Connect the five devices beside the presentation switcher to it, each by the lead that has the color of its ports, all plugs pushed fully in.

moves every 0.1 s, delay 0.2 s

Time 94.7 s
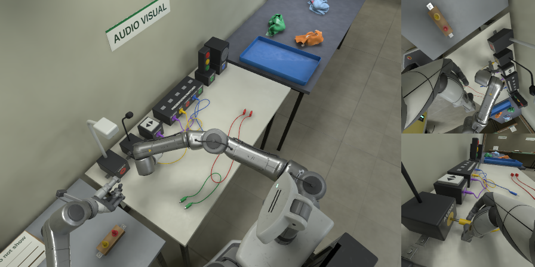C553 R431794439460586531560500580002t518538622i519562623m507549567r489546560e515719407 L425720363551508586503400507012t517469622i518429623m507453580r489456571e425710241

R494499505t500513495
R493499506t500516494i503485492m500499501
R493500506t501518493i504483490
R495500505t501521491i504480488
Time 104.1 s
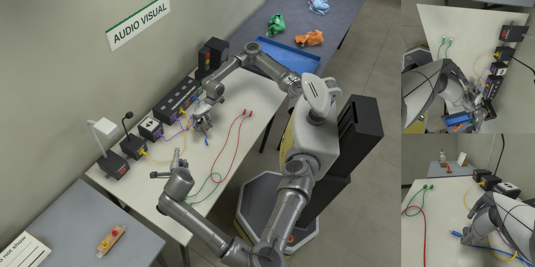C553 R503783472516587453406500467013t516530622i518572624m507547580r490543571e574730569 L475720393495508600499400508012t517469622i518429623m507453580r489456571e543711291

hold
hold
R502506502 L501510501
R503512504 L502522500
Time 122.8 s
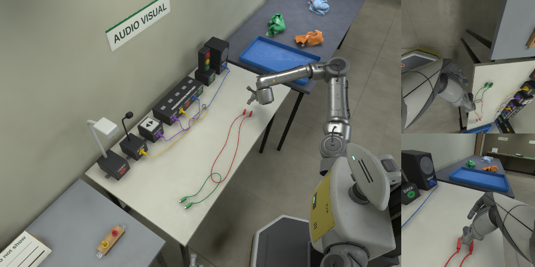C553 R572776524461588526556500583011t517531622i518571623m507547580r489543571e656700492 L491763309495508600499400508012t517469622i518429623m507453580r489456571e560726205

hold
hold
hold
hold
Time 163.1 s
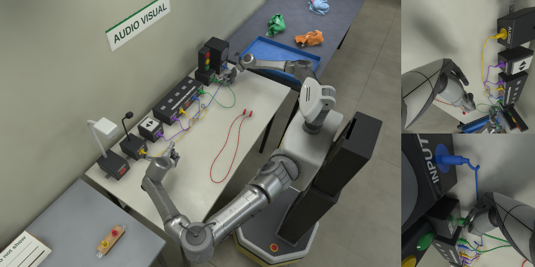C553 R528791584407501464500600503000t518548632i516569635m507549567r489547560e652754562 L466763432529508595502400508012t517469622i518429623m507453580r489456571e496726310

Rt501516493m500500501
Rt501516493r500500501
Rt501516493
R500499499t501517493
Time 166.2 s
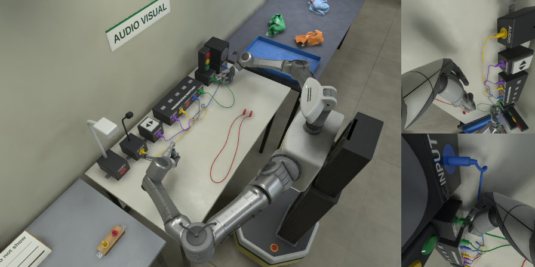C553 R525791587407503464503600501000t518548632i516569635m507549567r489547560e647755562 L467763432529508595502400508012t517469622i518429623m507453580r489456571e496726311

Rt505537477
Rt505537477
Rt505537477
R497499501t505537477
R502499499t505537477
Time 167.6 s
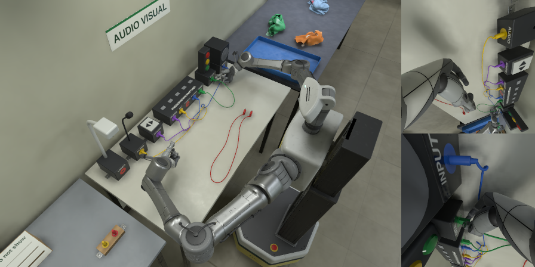C553 R525791586407503464503600501000t518548633i517569636m507549567r489547560e648754562 L466763432529508595502400508012t516469623i518428624m507453580r489456571e496726310

Rt503527486 Lt495528502i501479501
Rt503527486 Li501489498
Rt503527486 Lt499507498
Rt503527486 Li500497499
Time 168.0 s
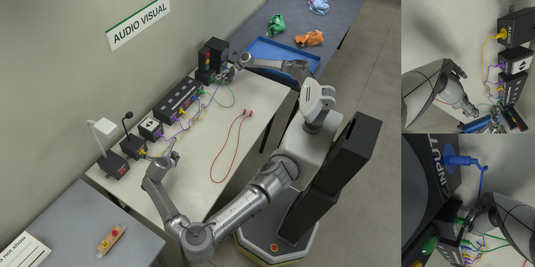C553 R525791586407503464503600501000t518547633i517569636m507549567r489547560e648754562 L466763432529508595502400508064t510503635i516392635m507453580r489456571e496726310

Rt503527486
R501499499t503525487i506469486m500499501r500499501 L503499501500501500500t501495500i500507501
R499499501t500512494i503480492m500498503r500498504 L507500505498504501500t501492501i500511501
R498499502t497490500i501498498m500497506r500499505 L513502511497507502500t502490501i500512501
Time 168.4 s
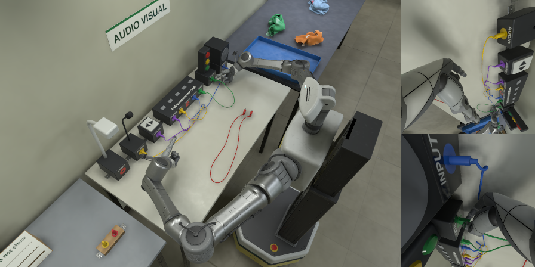C553 R525791586407503464503600501000t518547633i517569636m507549567r489547560e648754562 L466763432529508595502400508073t509509633i516388634m507453580r489456571e496726310

R498499502t496478501i500508500m500500508r500497508 L519504518495510503500t502490500i500510500
Rt496477502i500510501m500500506r500498508 L526505524493514504500t502489500i500510500
Rt498486501i500509501 L533505530491517505500t502490500i500510500
Rt499496500i500507500m500500502 L538506535490519507500t502490500i500510500
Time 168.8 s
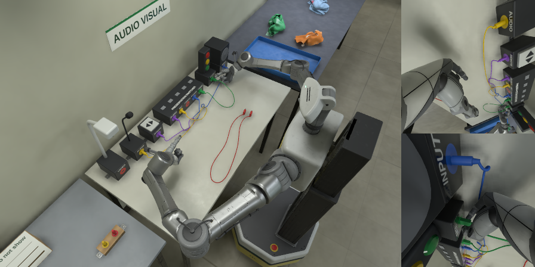C553 R524791587407503464503600501011t516532633i516572635m507547575r489544568e647755562 L473765437539514591506401512051t511496634i516404635m507453580r489456571e493727314

Rm500500502 L541507539490521509500t502490500i500510500
R503501502i500505500m500500502 L542507540489521511500t502490500i500510500
R510500507m500500502 L543506540489520513500t502492500i500511500e474494563
R521497510m500500502 L543505539490518516500t501493500i500511500
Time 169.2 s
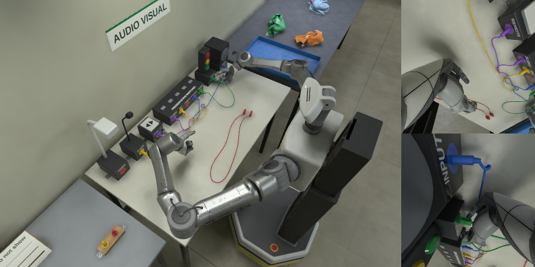C553 R524790587407503464503600501022t514524634i516577635m507547578r489544571e646754562 L489769451560530574521405521032t513483634i517417635m507453580r489456571e483731331

R532489502 L543505538492517518500t501493500i499505500
R538479489 L542505536493516520500t502491501i500505500
R537470473500497500500i500501500 L542505534495514522500t500496499i501507498
R531467460500494499500i500497500 L541505533497513523500t500501500i500501500
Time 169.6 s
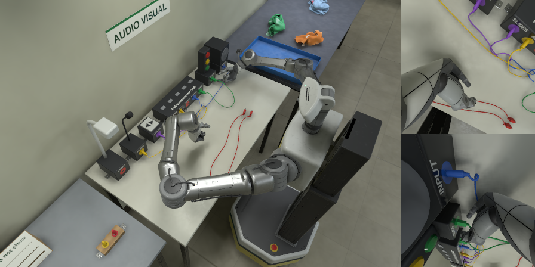C553 R533788589407503465503600501023t514524634i516581635m507547580r489544571e652753562 L507773466567553553548416524017t515474634i516428636m507453580r489456571e474727356

R518468451501490499500 L540505532499512523500t500499500i499500500
R507469446501488499500i500497500 L539505531501511524500t500497501i499499501
R502471445501487498500e502480501 L539506529503510524500t500497499i500503499
R501473447501487498500e497483502 L539506528505509524500t502481494i504520493m500500498r500500498
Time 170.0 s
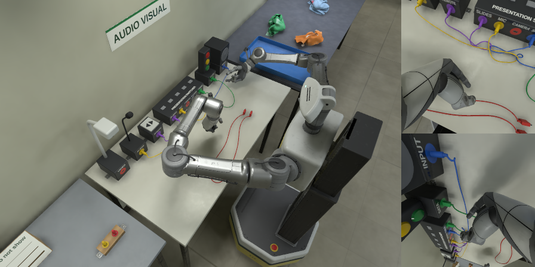C553 R543776572410505457504600502022t514524634i516578635m507547580r489544571e667741560 L523776479554574539576437515013t515471634i516431635m507453580r489456571e474720384

R501476453501488499500e494487503 L539506528507509523500t500499500i500500501m500500501r500501500
R501480460500490499500 L539506528509510523500i498493502m500500501r500500501
R500484469500493499500 L538507527510510522500i498490503m500500501
R500487479501495500500 L537506526511509522500
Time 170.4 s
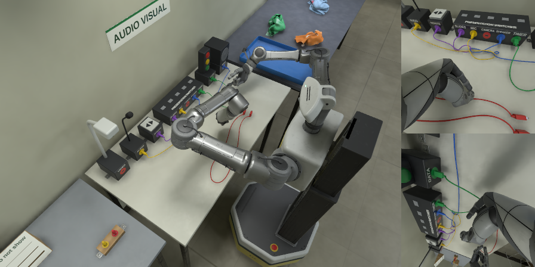C553 R543766552418507443506600504022t514524634i516578635m507547580r489544571e668733561 L538779491533586540594465499001t517462633i518438634m507453580r489457571e482712412

R500494489500497500500 L536507524512509521500
R501497495 L534507523512509520500
L530507520510508517500
L524505517509506514500
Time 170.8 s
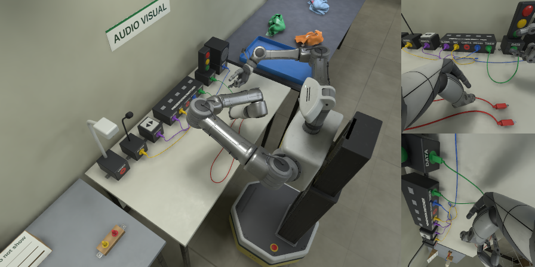C553 R543763545421508439506600504022t514524634i516578635m507547580r489544571e667731561 L552782502513585551598495483009t516467634i517432636m507453581r489456572e498709436

L517504512507505510500
L512502507505503507500
L506501502
hold
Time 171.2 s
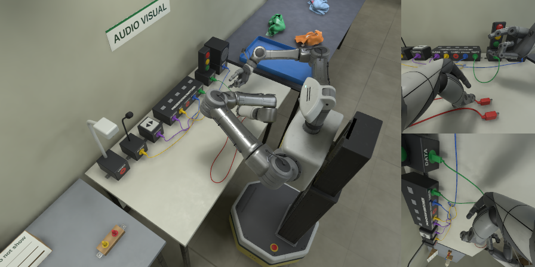C553 R543763544422508438506600504022t514524634i516578635m507547580r489544571e667732561 L561785509503580559596515475009t516467634i517432636m507453581r489456572e513709450

hold
L500499499
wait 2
R499499498 L499500498
hold
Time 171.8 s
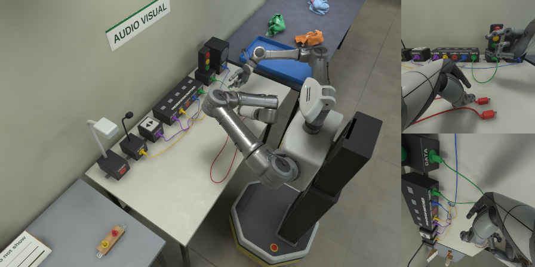C553 R543763544422508438506600504022t514524634i516578635m507547580r489544571e667732561 L562785510502580560595517475009t516467634i517432636m507453581r489456572e515710452

hold
hold
L503504506500501501500
L506510513
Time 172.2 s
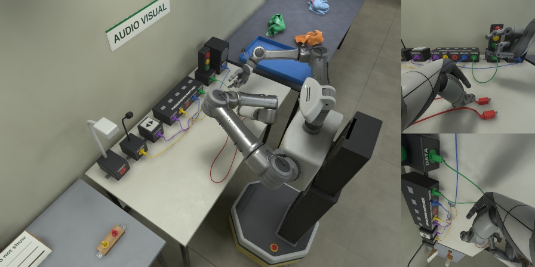C553 R543763544422508438506600504022t514524634i516578635m507547580r489544571e667732561 L562785510502580560595517475009t516467634i517432636m507453581r489456572e515710451

L509517518
L509519518
L506519513
L503517506
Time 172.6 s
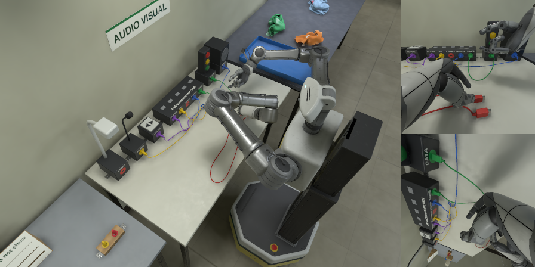C553 R543763544422508438506600504022t514524634i516578635m507547580r489544571e667732561 L564790515501580560595518474009t516467634i517432636m507453581r489456572e518713454

L501514501
L501511499
hold
L501503498
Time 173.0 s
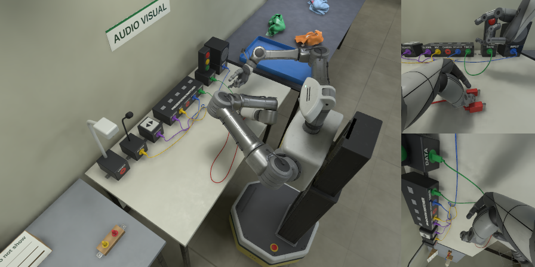C553 R543763544422508438506600504022t514524634i516578635m507547580r489544571e667732561 L565797518501580560595518474009t516467634i517432636m507453581r489456572e521718457

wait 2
L500501499t500503501
L500502499
Lt499504501
hold
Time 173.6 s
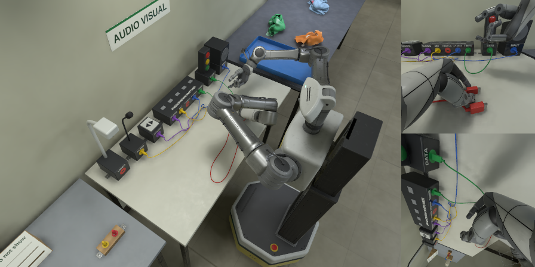C553 R543763544422508438506600504022t514524634i516578635m507547580r489544571e667732561 L566798518502580560595518474007t516465634i517432636m507453581r489456572e522720457

Lt499505501
hold
Lt501495501
Lt504480496
L499502500
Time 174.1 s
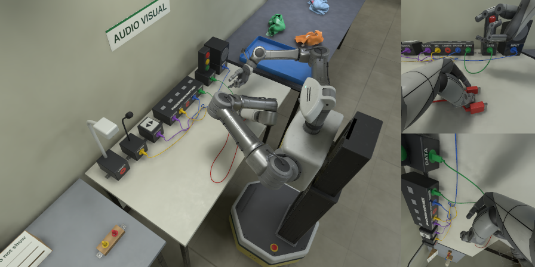C553 R543763544422508438506600504022t514524634i516578635m507547580r489544571e667732561 L566798518502580560595518474007t516465634i517432636m507453581r489456572e522720457

hold
Lt501493498i500505499
Lt501493498i501507498
Lt501492498
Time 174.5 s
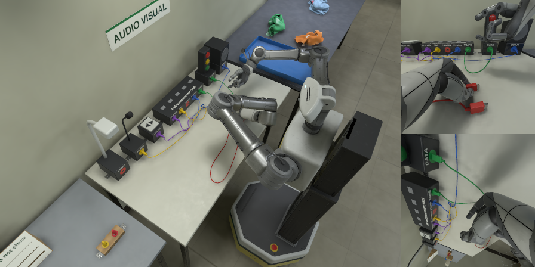C553 R543763544422508438506600504022t514524634i516578635m507547580r489544571e667732561 L565799518502580560595518474000t518452632i516428636m507453581r489456572e522720457

Lt501491497
Lt501490497
Lt501490497
hold
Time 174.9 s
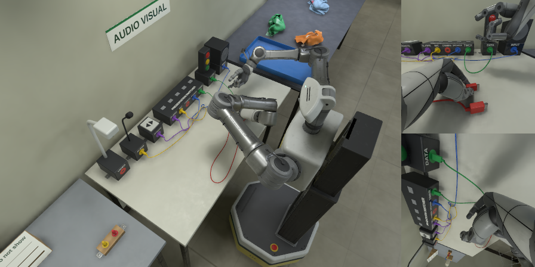C553 R543763544422508438506600504022t514524634i516578635m507547580r489544571e667732561 L565799518501580560595518474000t518451633i516427636m507453581r489456572e522720457

hold
Lt500498499i501511497m500500499
Lt502481491i504527490m500500497r500500497
Lt504466480i507541481m500500496
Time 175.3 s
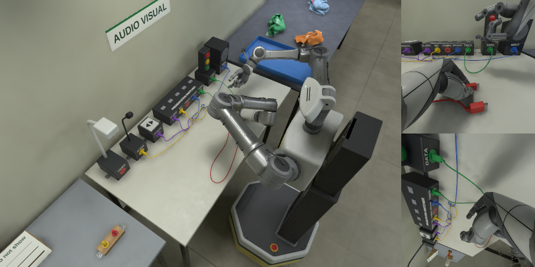C553 R543763544422508438506600504022t514524634i516578635m507547580r489544571e667732561 L566799518501580560595518474000t519450633i516426636m507453581r489456572e522720457

Lt506459473i508542478r500500497
Lt506459474m500500497r500500497
Lt506460474m500500497r500500497
Lt506461475m500500497r500500497
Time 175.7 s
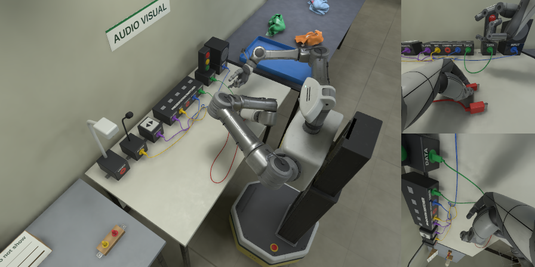C553 R543763544422508438506600504022t514524634i516578635m507547580r489544571e667732561 L566799518501580560595518474000t518451633i517430635m507453577r489456569e522720457

Lt506461475m500500497r500499497
Lt506461475m500500497r500499497
Lt506461474m500500497r500499497
L500498499t506461474m500500497r500499497
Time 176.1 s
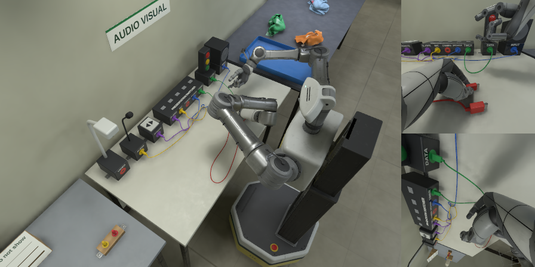C553 R543763544422508438506600504022t514524634i516578635m507547580r489544571e667732561 L566799518501580560595518474000t519450633i517429635m507453573r489456564e522720457

L500494499t506461475m500500497
L501489499t505462475i508543478m500499498r500499499
L501483498t505462475
L500478498t505462475
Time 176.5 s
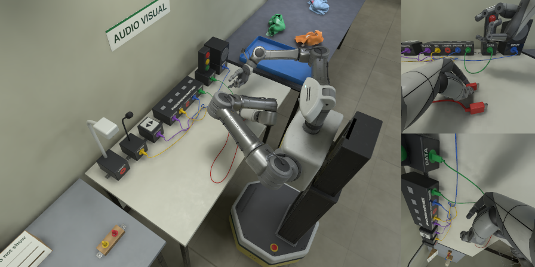C553 R543763544422508438506600504022t514524634i516578635m507547580r489544571e667732561 L565798518501580560595518474000t519450633i517429635m507452569r489454561e522719457

L500473499t506462475
L500472499t506462475
L500481499t506462475
L500492499t506462475
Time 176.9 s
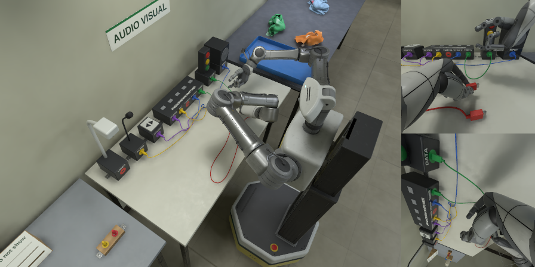C553 R543763544422508438506600504022t514524634i516578635m507547580r489544571e667732561 L566790518501580560595518474000t519450633i516429635m507452568r489454560e521714456

Lt506462475
Lt506462475
L500499499t506462475
L495499499497500497500t506462475
